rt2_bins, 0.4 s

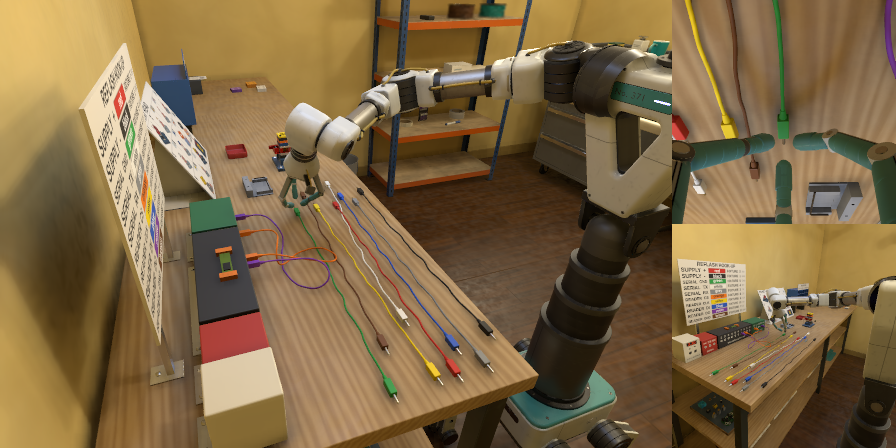R 614 -440 45, -1 -50 -86, 86 -45 25, 19, tips 0 -17 200, 14 8 199, -14 8 199. Base. Camera 836 505 567, -28 -80 -53, -94 33 0

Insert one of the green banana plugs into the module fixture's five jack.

0 128 128 127 128 128 128 226 128 128 128 128 128 128 128 128 128 128 128 128
